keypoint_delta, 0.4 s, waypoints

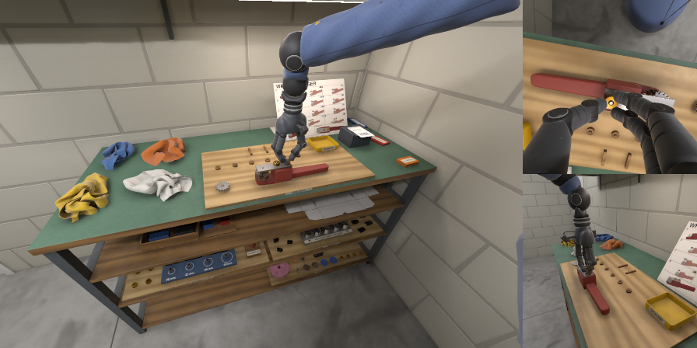R 101 404 641, 0 100 1, -93 0 -37, 7, tips 0 -16 176, 15 15 178, -15 13 177. Camera 510, 0 60 80, 100 0 0

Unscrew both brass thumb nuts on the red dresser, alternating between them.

R499501502483501508518501491t500502499i500498499m500498499
